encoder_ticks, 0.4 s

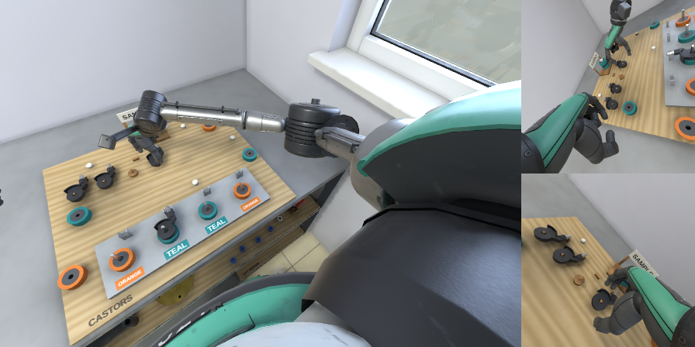R joints 62 22 -69 76 39 -58 37, 604 -24 76, -1 1 -100, 95 32 -1, 63, tips 15 8 124, 24 85 125, 7 86 125, -10 40 66, -21 39 59. L joints 51 65 -48 94 92 -61 -33, 519 287 155, -1 -1 -100, -64 77 0, 12, tips 17 -28 107, 17 -66 108, 7 -44 74, -10 -40 66, -22 -39 59. Torso joints 289. Base. Camera 96 -44 554, 45 -37 -81, -58 -82 5
2755,2296,1262,2916,2490,1382,2464,63,15,8,124,24,85,125,7,86,125,-10,40,66,-21,39,59,2627,2784,1504,3115,3100,1355,1676,12,17,-28,107,17,-66,108,7,-44,74,-10,-40,66,-22,-39,59,289,0,0,2048

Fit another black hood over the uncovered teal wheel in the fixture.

2750,2266,1261,2836,2488,1433,2434,63,15,8,124,24,85,125,7,86,125,-10,40,66,-21,39,59,2627,2784,1505,3115,3101,1355,1675,12,17,-28,107,18,-66,108,7,-43,73,-10,-40,66,-21,-39,59,289,0,0,2048
